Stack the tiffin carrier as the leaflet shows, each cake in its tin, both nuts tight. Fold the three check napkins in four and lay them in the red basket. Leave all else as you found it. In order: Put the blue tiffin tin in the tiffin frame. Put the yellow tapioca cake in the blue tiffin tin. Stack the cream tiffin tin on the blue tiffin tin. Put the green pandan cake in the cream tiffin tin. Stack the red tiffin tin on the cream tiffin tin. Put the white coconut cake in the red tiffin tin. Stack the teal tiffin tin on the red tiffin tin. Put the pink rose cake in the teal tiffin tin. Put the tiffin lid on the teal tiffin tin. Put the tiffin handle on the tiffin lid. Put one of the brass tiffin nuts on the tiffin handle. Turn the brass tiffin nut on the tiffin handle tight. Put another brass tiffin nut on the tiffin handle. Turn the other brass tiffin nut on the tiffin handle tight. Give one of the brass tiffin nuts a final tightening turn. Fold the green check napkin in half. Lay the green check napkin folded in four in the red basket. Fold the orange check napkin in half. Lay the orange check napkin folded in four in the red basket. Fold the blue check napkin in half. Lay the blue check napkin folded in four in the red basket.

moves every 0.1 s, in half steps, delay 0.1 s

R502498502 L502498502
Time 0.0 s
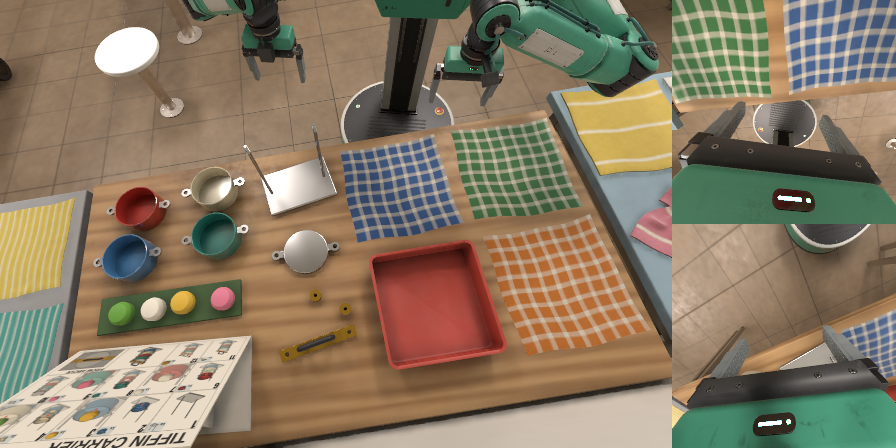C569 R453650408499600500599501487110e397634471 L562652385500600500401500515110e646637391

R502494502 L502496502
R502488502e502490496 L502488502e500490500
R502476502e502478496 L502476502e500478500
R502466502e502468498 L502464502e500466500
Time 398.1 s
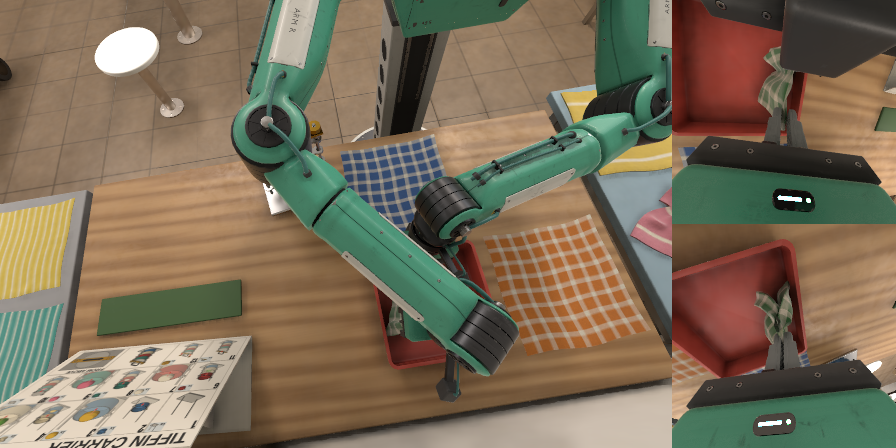C569 R528660263476595522403478490002e475590315 L526661281482595473403478490009e619615340

R546512509498500506500 L548514509500500506500e552514509
R544514509498500506500 L544516509500500506500e552512511
R542520509498500506500 L542518509498500506500
R538524509500500506500 L538524509500500506500
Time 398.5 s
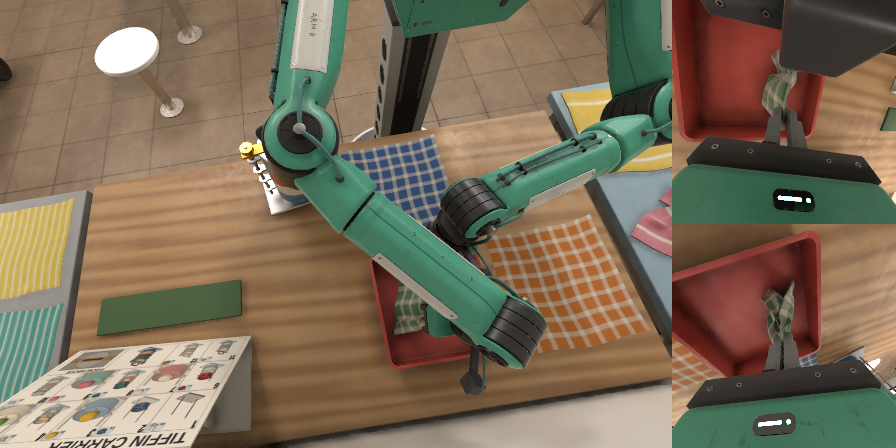C569 R536663264473594521404474490002e484592314 L534664283478594473404475490009e630618342

R534528510500500506500 L536530510500500506500
R534532510498500506500 L534534508500500506500
R532534508498500504500 L532532508
R530532508498500504500 L530532508498500504500
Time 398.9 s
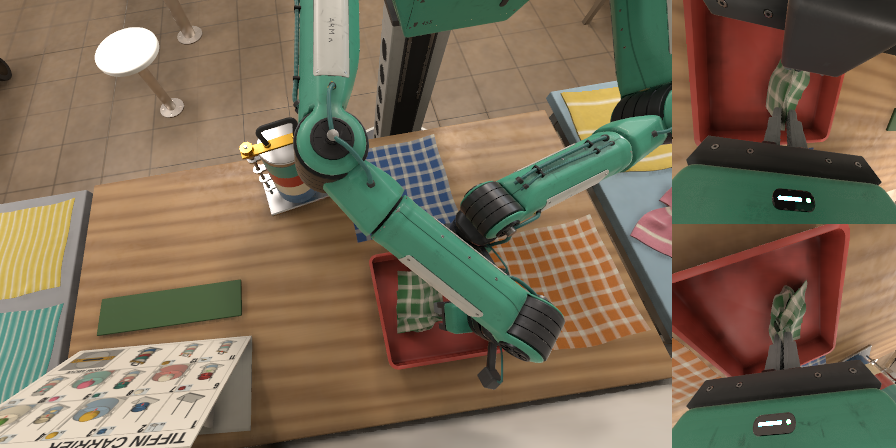C569 R543670266469593521405470491002e494596314 L541670284474593473405470490009e637623346

R528532508 L530532506
R530534508498498502500 L532534508500500502500
R532532508500498502500 L532534508500500502500
R530532508500500502500 L530534508
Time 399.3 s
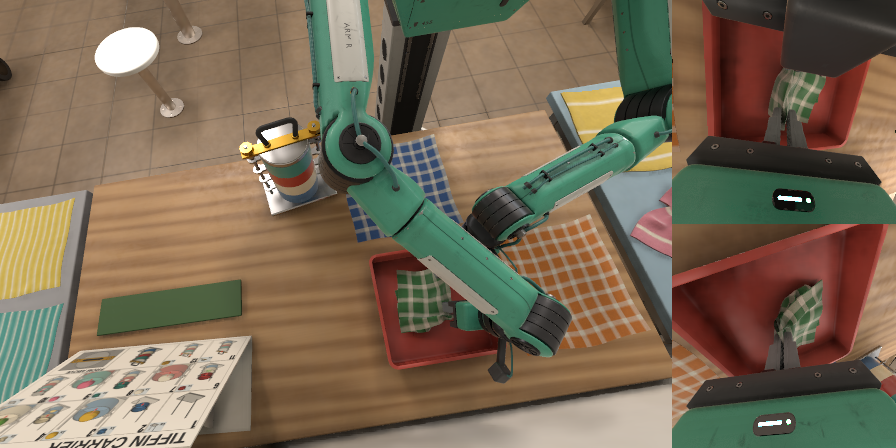C569 R549677267467592520406469490002e503600316 L547677285472592472406469490009e643627350

R528530508 L528530508
R522524506498500502500 L524524506
R512512506 L514514504
R504504504
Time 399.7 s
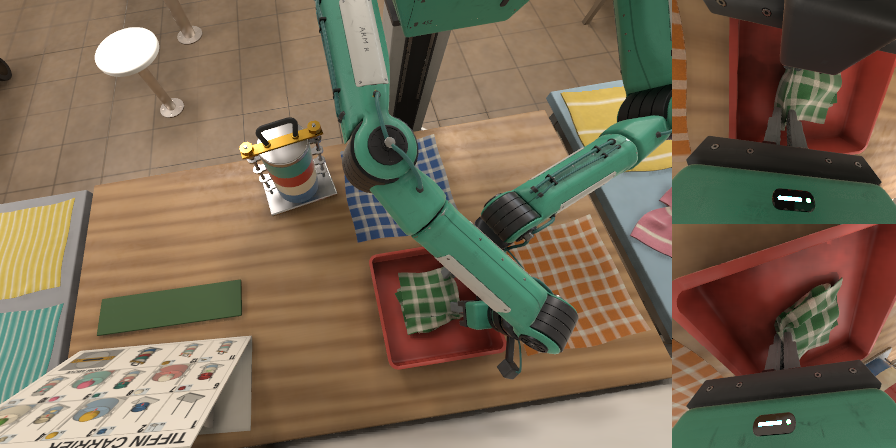C569 R555684267466592521406467490002e510603318 L553684285472592472406468490009e647629353

L498498502
hold
hold
hold
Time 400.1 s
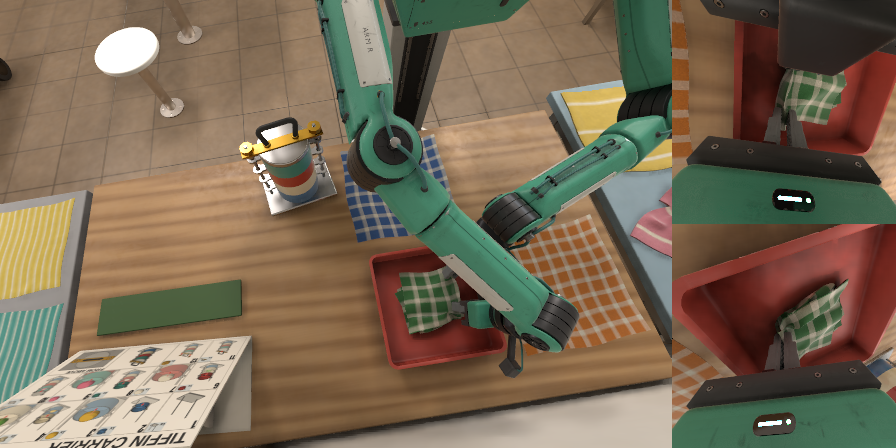C569 R555684268466592520406467490002e510603318 L553684285472592472406468490009e646629353

R500500504 L502502504500502502500e502496498
R502502504 L504506504
R502502504 L504506504
hold
hold
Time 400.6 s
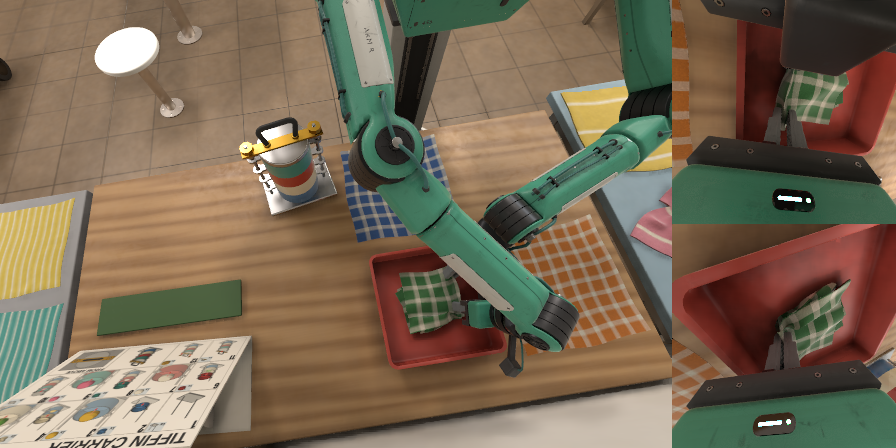C569 R556685268466592520406467490002e511604318 L554685286471592472406467491009e647629353

hold
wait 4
R500496504500500498514 L502496502500502500514
R504494504500500498526 L506494502500502500519
R508490504 L510490504500500500500
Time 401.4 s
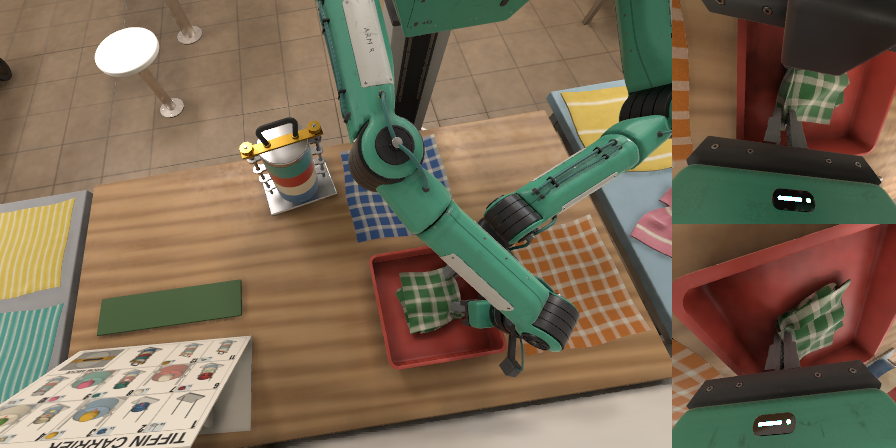C569 R556684268467592520406468490020e510604318 L554685286470592473406467492023e648629353

R512484506 L512486504
R512478506 L512478504
R510474504 L510474504
R508472504 L510472504
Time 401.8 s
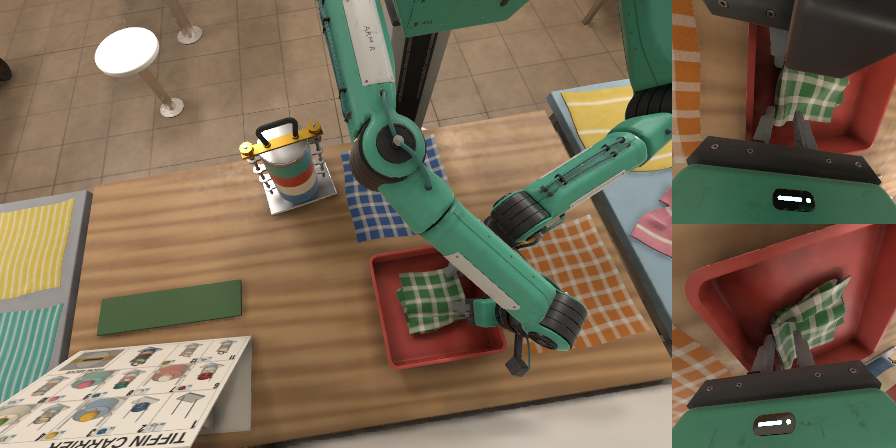C569 R558681268467592520406468490028e511602317 L556682286470591473406467492028e651627354

R508470504 L508472504
R508470504 L508470502
R506470504 L508470502
R506470504 L506470502
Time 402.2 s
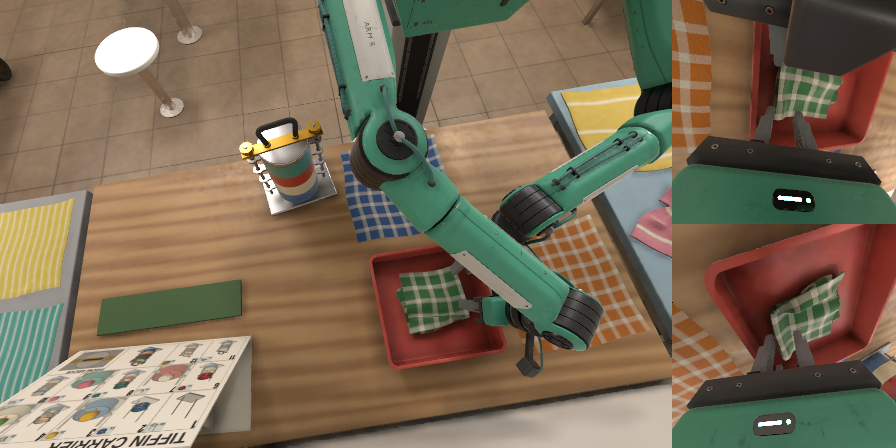C569 R560676268467592520406468490028e511599317 L558676286471592473406467492028e653625353

R506472504 L506472504
R506472504 L506472504
R506470504 L508472504
R506472504 L506474502
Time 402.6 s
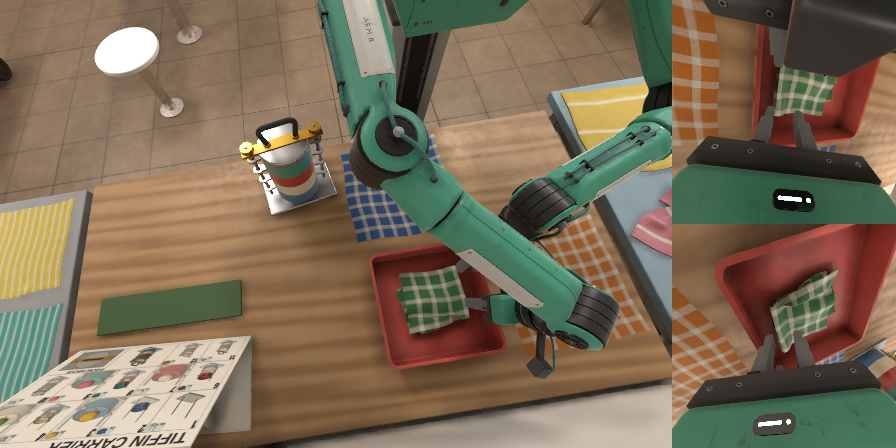C569 R562670269467592520406468490028e511596316 L560671287471592473406467492028e655623353

R504478504 L506476502e506486494
R504484504 L502482502e504486494
R502488502 L502490502
L500494502
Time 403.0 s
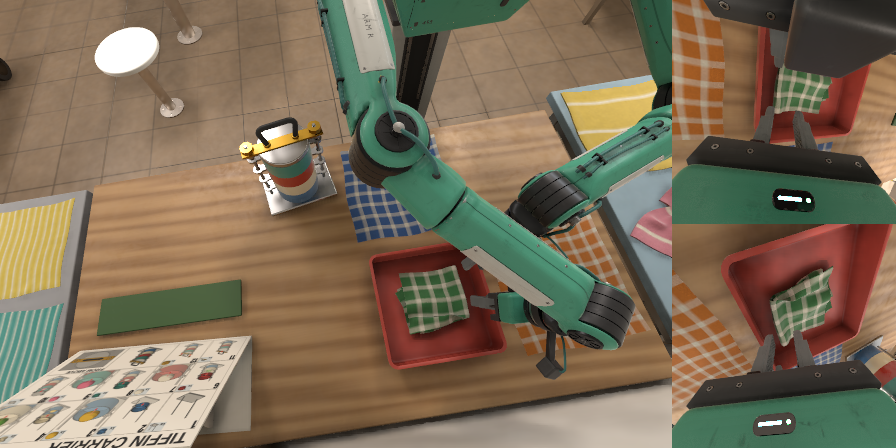C569 R563666269467592520406468490028e511594316 L561667287471592473406467492028e656621352

L500496502
R498498504
hold
hold
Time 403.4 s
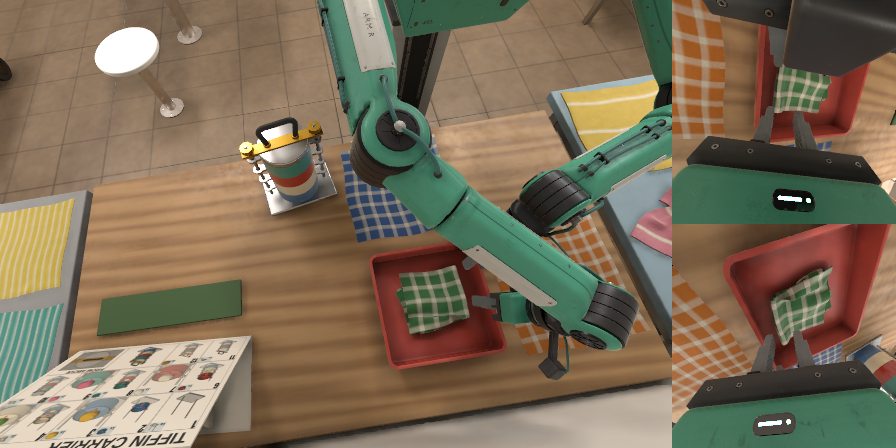C569 R563666269467592520406468490028e511594315 L561666287471592473406467492028e656621352

R502498502 L510500508
R506498504 L524500514
R514500508 L548500525
R520500508 L568500533500500500503
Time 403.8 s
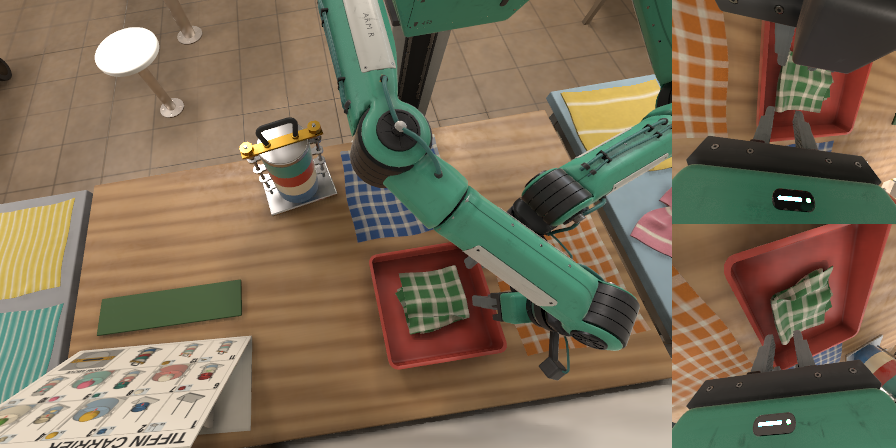C569 R564666269467592520406468490028e512594316 L566666289471592472406467492028e661621355

R524502508500494500500 L582502537500506498500
R524500508502488498500 L582504535500512496506
R520502506502484496500 L576504527500520494500
R516500504502480494500 L566506519502528492509e548474523
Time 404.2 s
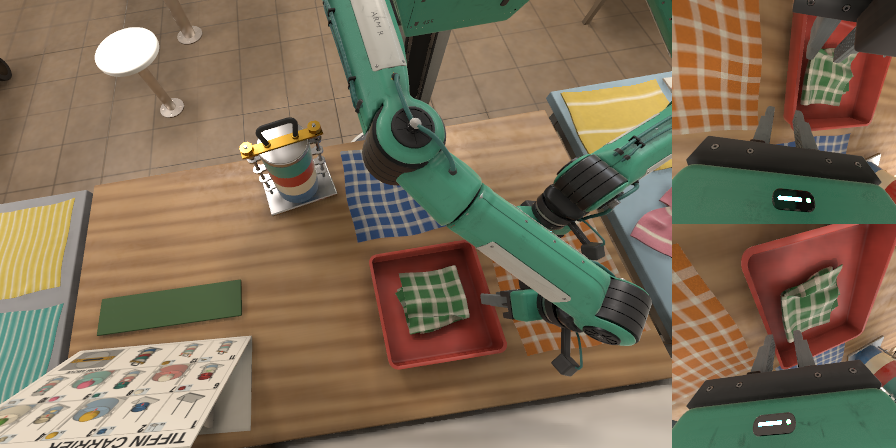C569 R569666270466592520406469485028e517595317 L581667295471592474405469497028e676619364

R512502504502476492500 L554504513500532490500
R510502504502474492503 L548504509500532490500
R510502506502472492500 L542504507500532490500
R512500506502468492500 L542504505500532488505
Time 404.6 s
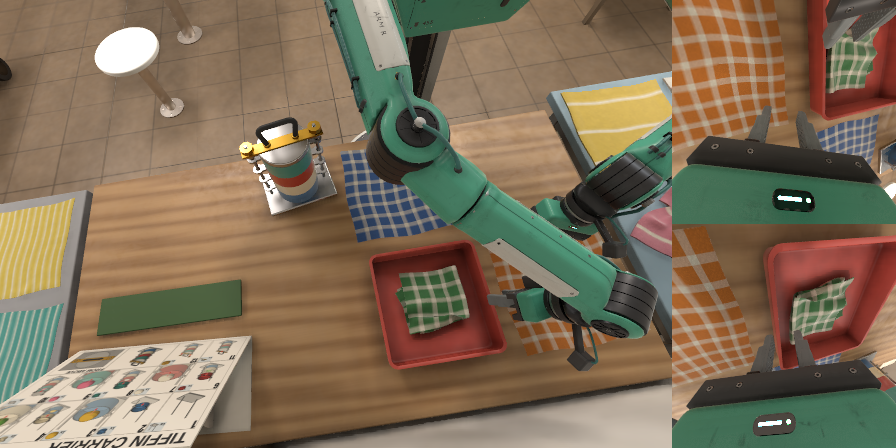C569 R572667270468593515409474468031e517595317 L593669298471594480405475519037e682615367

R512502504502466490500 L542504503500532488500
R514502504502466490505 L542504501500532490503
R514504506502464490500 L542506499500532490500
R514504506502464490503 L540506499500532490500
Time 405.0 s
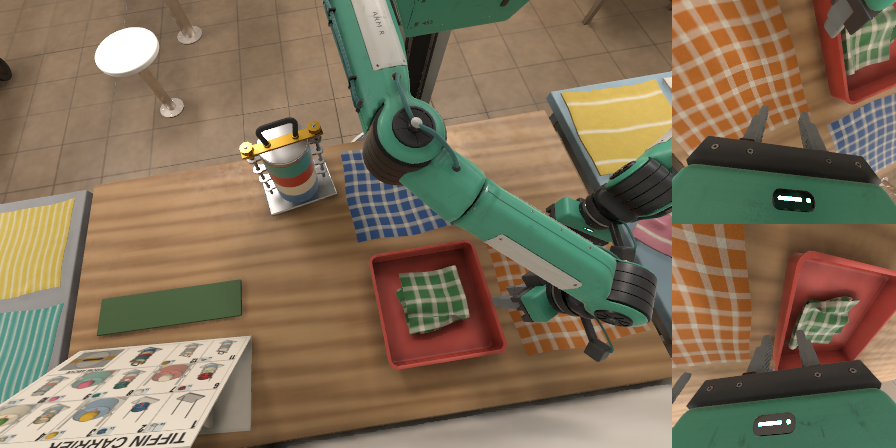C569 R576668271471595508419481444036e516594316 L603670298475596487411483543045e685611369

R512504506504464490500 L540504497500532490500
R512504506504466490503 L540504495500532490505
R512506506504464490500 L540506493500532488500
R512506506502464490503 L540506493500532488500
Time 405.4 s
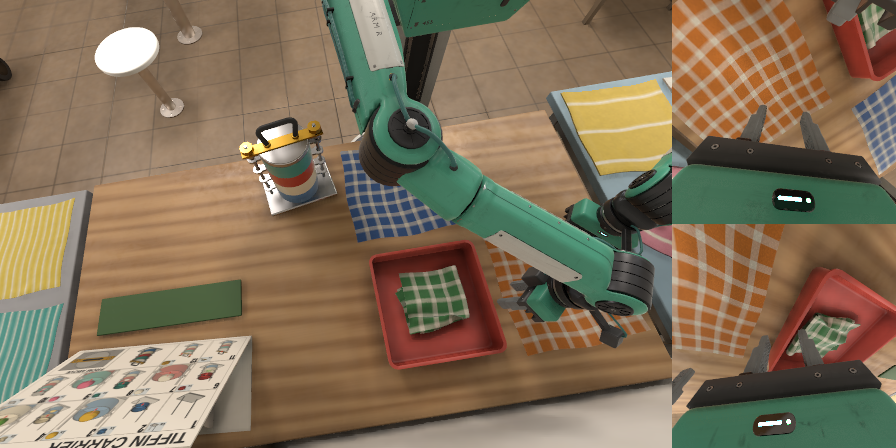C569 R579670272476597505433487427042e514595316 L611671297479597492421488561050e687609369

R512506508502464490500 L540506493500532490500
R512506508502466490503 L542504493500532490505
R512506508504466490500 L542506495500532490500
R512506508504464490503 L540506493500532490503e500484492
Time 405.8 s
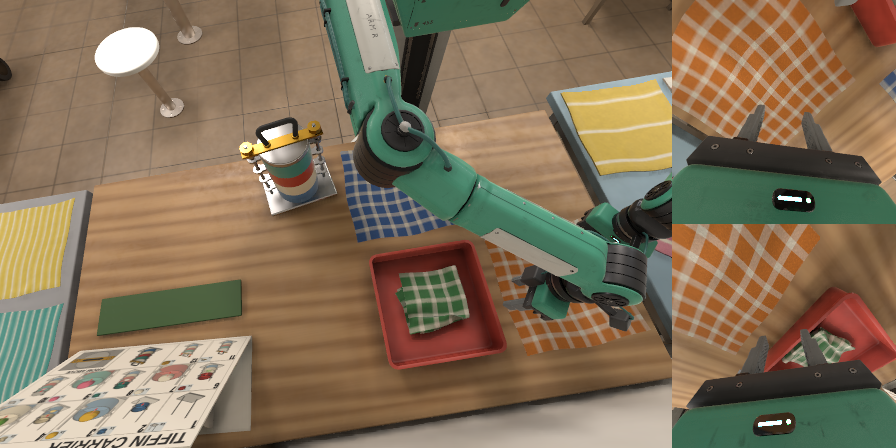C569 R582671273482598501453492412048e512595316 L620673295484599496437493577055e688607369

R510508508504464490500 L540506493500532490500
R510508508502466490500 L542502491500532488500
R510508508502466488500 L542506493500532488500
R512508510502464490506 L544506491500532490500
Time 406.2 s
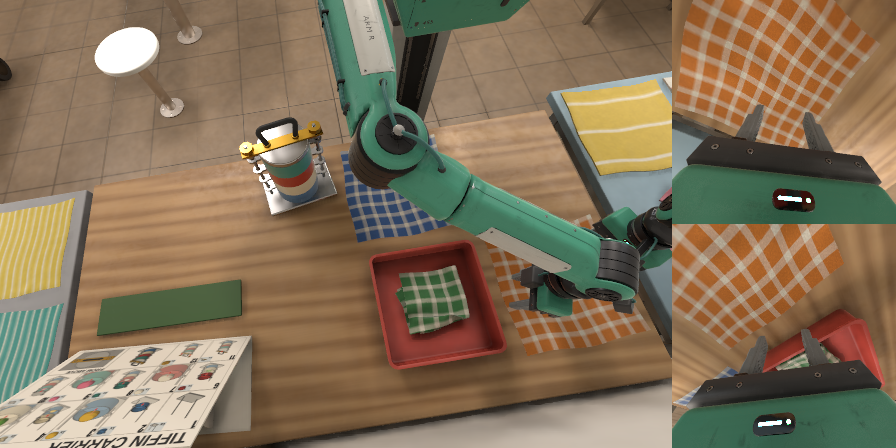C569 R584673274489599499477497403051e509597316 L628675293491600499456497590058e689604368

R512508510504464490500 L550506491500532490500
R514510510504464490503 L558506489498532490500
R514510510502468490500 L564508489498526492500
R514512512502472492500 L562508487500520494500
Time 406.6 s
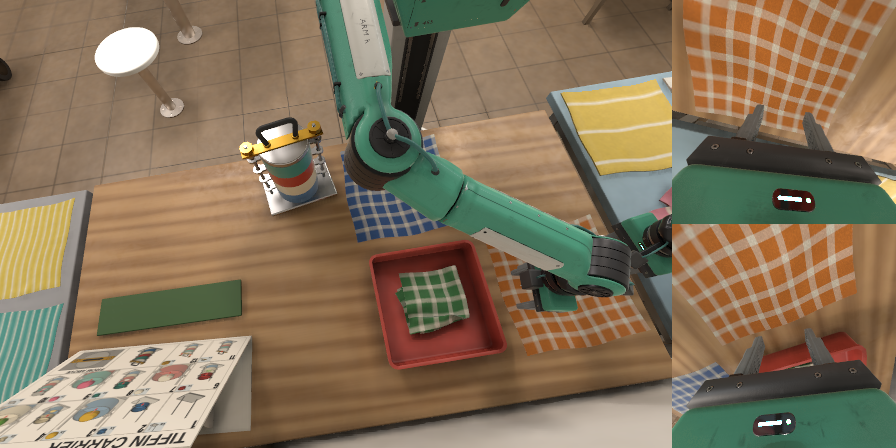C569 R588676276497600500505500400060e508598316 L641677290498600500480500598058e690602369

R514510512502482494500 L548506491500510496500
R512510512502490496500 L528504494500504498500
R506506508500496498500 L514500498
hold
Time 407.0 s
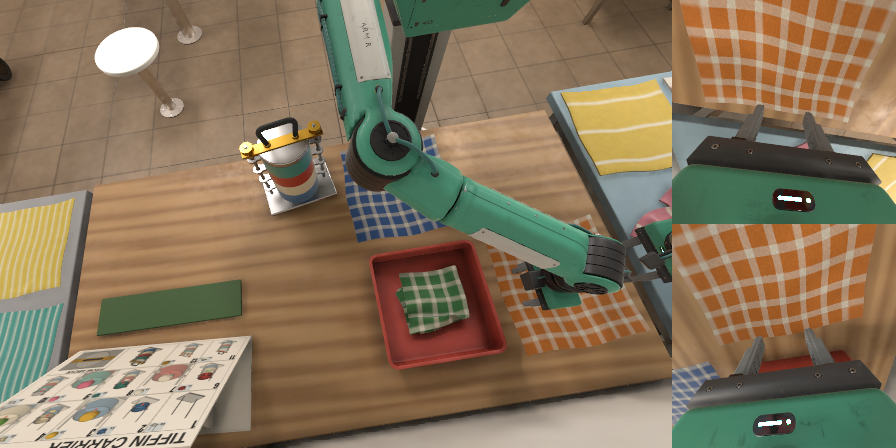C569 R591678277500600501515501401060e509600317 L649678289499600501485499599058e691602370

hold
L496498502
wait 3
L496496502
hold
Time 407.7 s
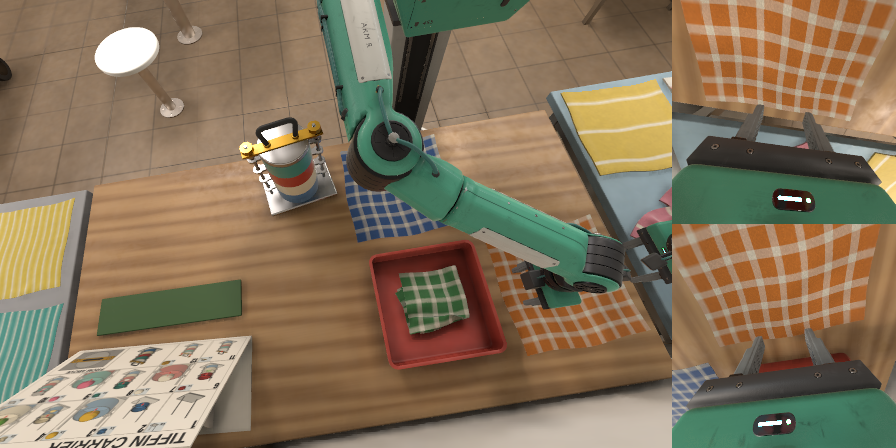C569 R591678277500600500515500401060e509600317 L649678289500600500485499599058e691602370

hold
hold
R498502502 L496502500
R498508502500498500500 L496508500
R496516502 L496518500500498498500
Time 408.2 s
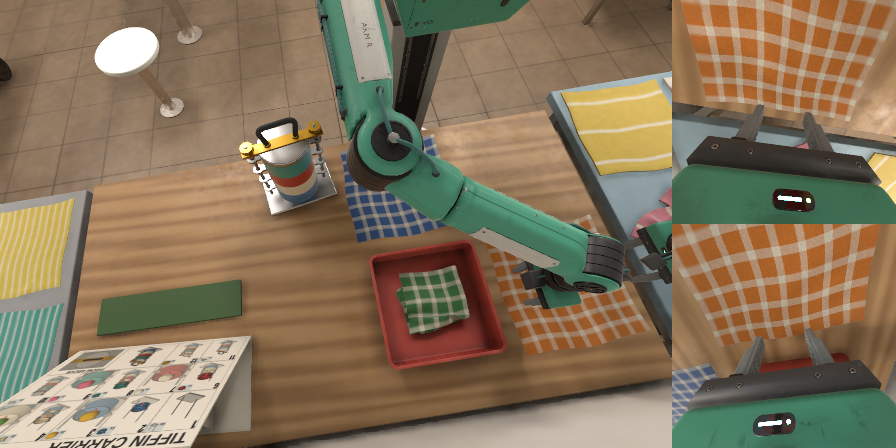C569 R591679277500600500515500401060e510601317 L648679289499600500485500599058e691603370

R496522500500498500500 L496524498
R496528500500496500500 L496528498498498498500
R498530500498494500500 L496528500498496500500e488510490
R498528502 L496528502
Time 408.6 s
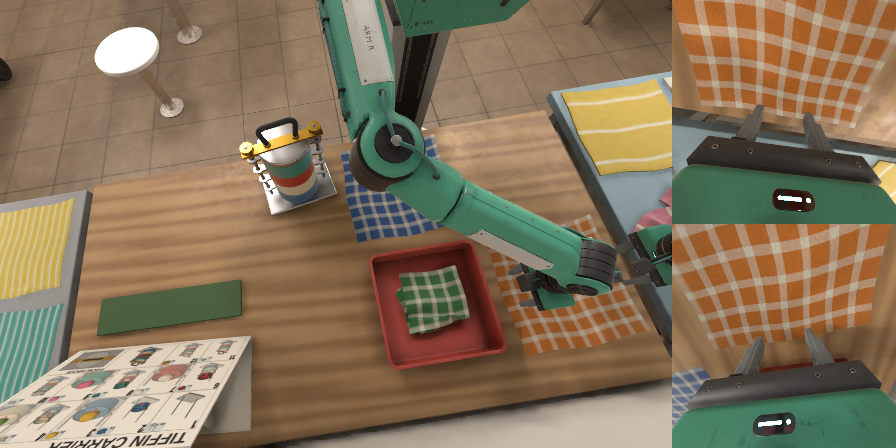C569 R591684277500600501517501402060e511604318 L648684288501600500483500599058e689605369

R498522502 L498522500
R496516502500498498500 L498516502
R498508502 L498508500
R498502502
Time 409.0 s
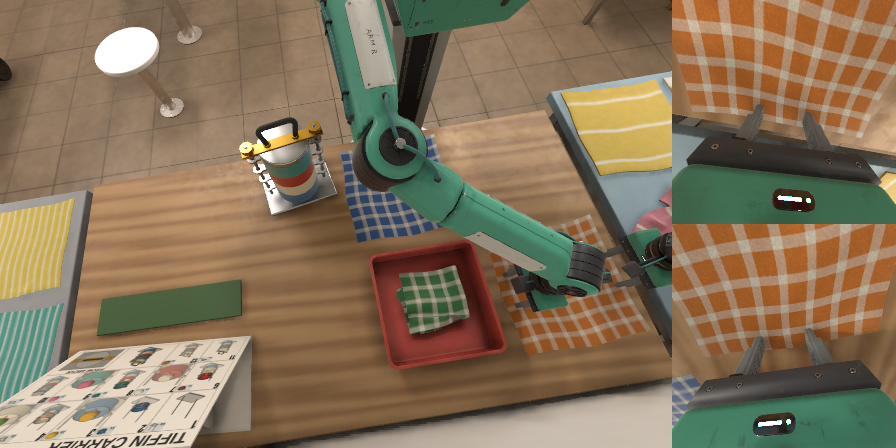C569 R591689277500600500519500402060e512606319 L648689288500600500482500598058e688606369

L498498502
hold
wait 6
R498500502
R498502502 L498500500
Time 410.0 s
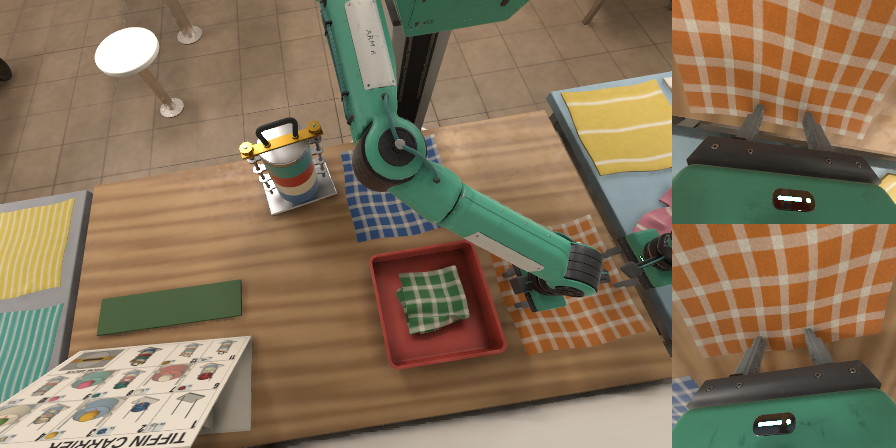C569 R591689277500600500519500402060e512606319 L648689288500600500482500598058e688606369

R498504502 L500502500
R498504502 L498502502
R498504502 L498502502
R498504502 L498502502
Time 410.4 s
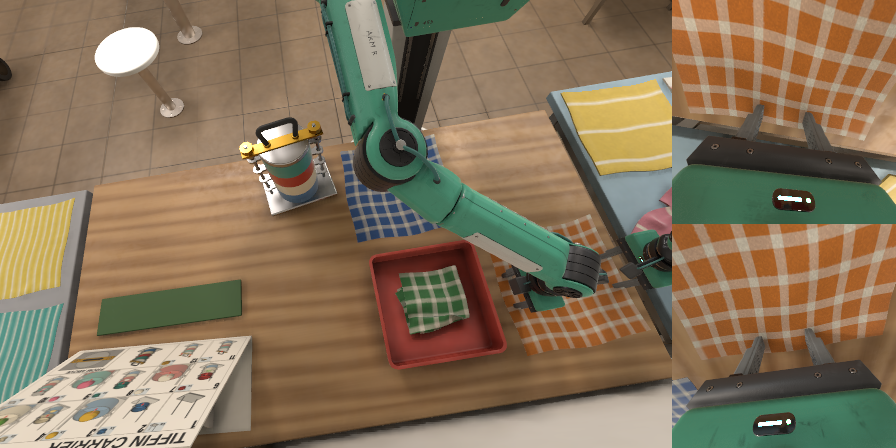C569 R591691277500600500519500402060e512607319 L648690288500600500482500598058e688607368

R496506502 L498502502
L498502502
hold
L498502502
R498504502
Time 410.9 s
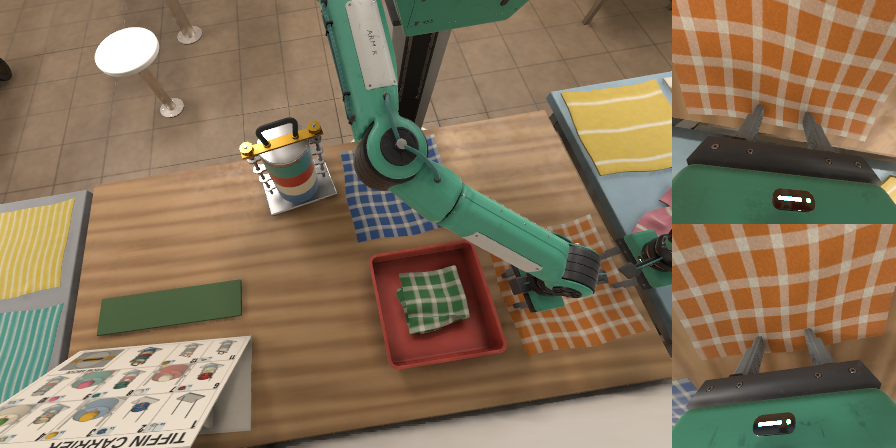C569 R591691277500600500519500402060e513607319 L648691288500600500482500598058e687607368

L498504502
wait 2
R496504502500500500494 L498504502500498498496
hold
L498502502498500500500
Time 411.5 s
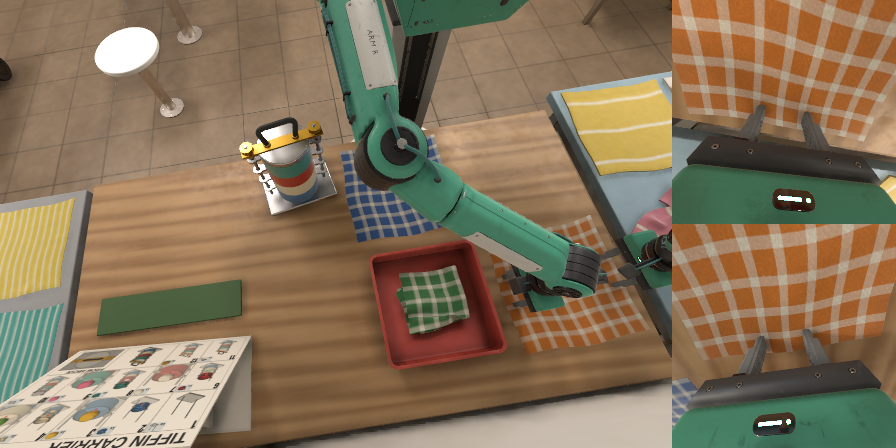C569 R591691277500600500519500402054e513607319 L648691288501600500481500598054e687607368

hold
R498504502500500500495 L498504502500500500495
hold
L498502500
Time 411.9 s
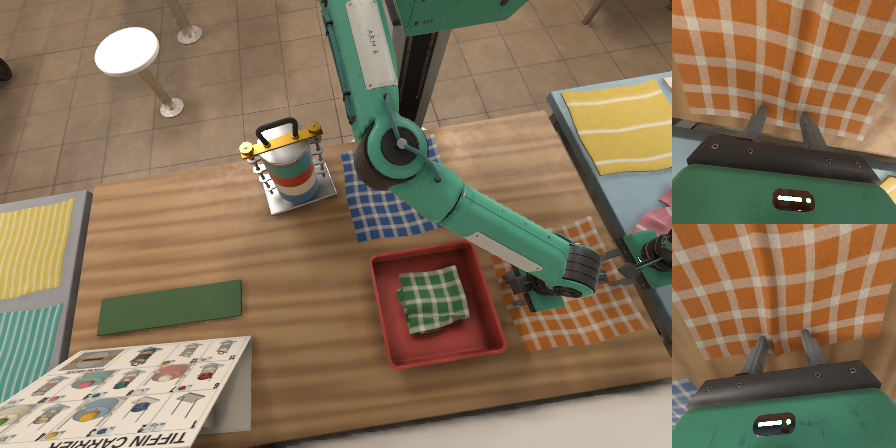C569 R591691277500600500519500402050e513607319 L648691288500600500481500598049e687607368

hold
R498506502500500500494 L498504502498500500494
hold
R496504502
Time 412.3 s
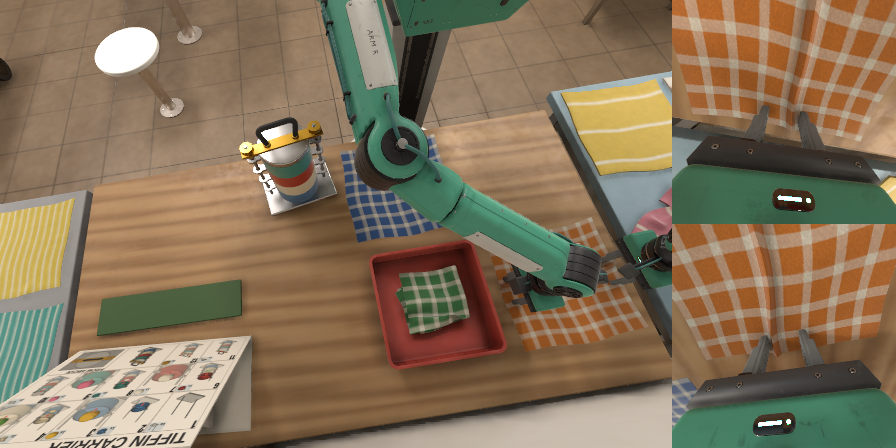C569 R591691277500600500519500402044e513607319 L648691288500600500481500598043e687607368

hold
R496504500500500500496 L498504502500500500496
hold
hold
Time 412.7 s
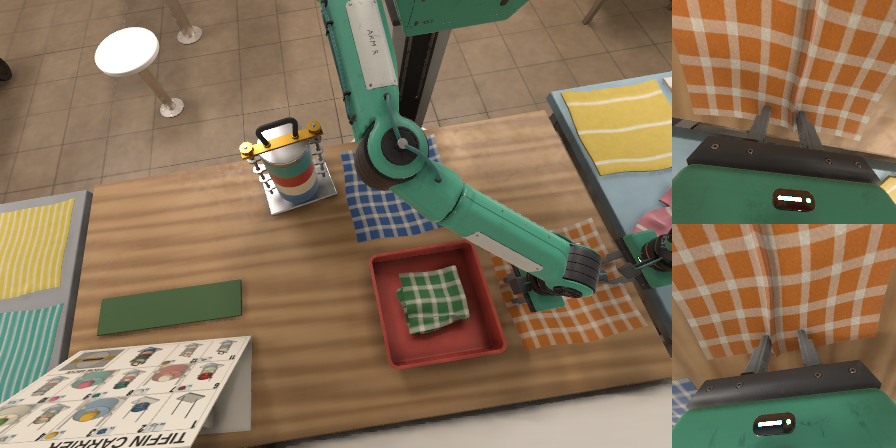C569 R591691277500600500519500402040e513607319 L648691288500600500481500598040e687607368

hold
R498504502500500500494 L498502502500500500494
hold
L498504500
R496506502
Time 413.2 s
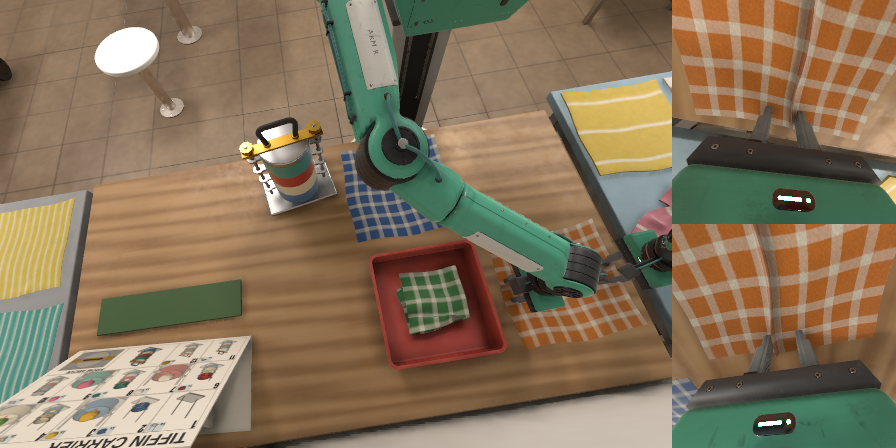C569 R591691277500600500519500402034e513607319 L648691288500600500481500598034e687607368

R496504502500500500495 L498504502498500500496
hold
hold
R498506502
R498506502500500498495 L500504502500500500494
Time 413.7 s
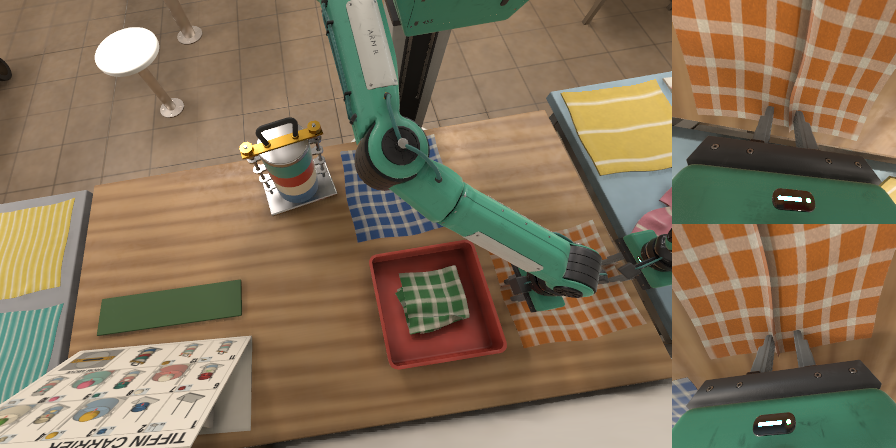C569 R591691277500600500519500402029e513607319 L648691288500600500481500598030e687607368

hold
R496504502500500500500
hold
R498504500500500500495 L498504502500500498495
